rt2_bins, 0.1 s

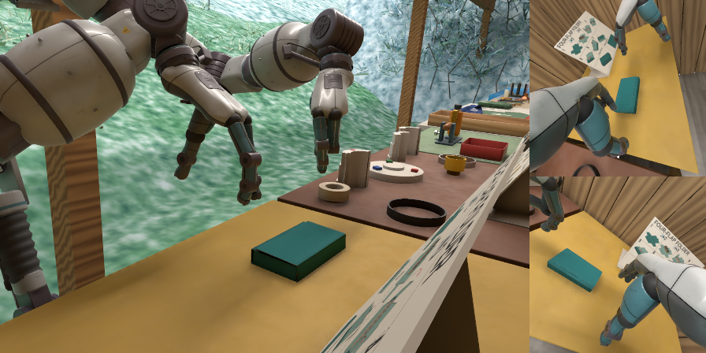R 608 128 144, 0 -9 -100, 100 -2 0, 119, tips 21 -14 152, 30 130 154, 6 130 155. L 648 389 141, -5 8 -100, -55 83 9, 44, tips 20 -13 150, 22 -102 151, 8 -54 93. Base. Camera 1030 -337 335, -55 78 -28, 81 59 5

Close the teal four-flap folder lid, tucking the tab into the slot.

1 128 128 128 128 128 128 0 128 128 128 128 128 128 128 128 128 128 128 128 128 128 128 160 128 128 128 128 128 128 128 128 128 128 128 128
